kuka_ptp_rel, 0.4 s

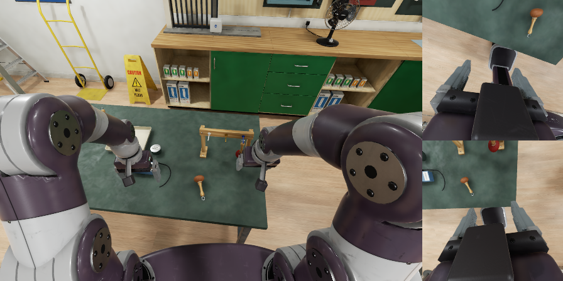R joints -7 -2 8 135 0 20 8, 372 -152 366, 32 4 -95, -3 -100 -5, 79. L joints 5 7 14 121 0 37 -6, 364 216 328, 1 0 -100, 0 -100 0, 94. Torso joints 810. Base. Camera 19 -3 903, 66 -3 -75, -4 -100 0

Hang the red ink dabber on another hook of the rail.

R: PTP_REL {A1 0.86, A2 5.88, A3 10.35, A4 0.94, A5 0.53, A6 -32.20, A7 -0.40}
R: GRIP(70.4)
L: PTP_REL {A1 8.27, A2 -7.71, A3 3.16, A4 10.69, A5 -0.03, A6 -6.12, A7 -8.24}
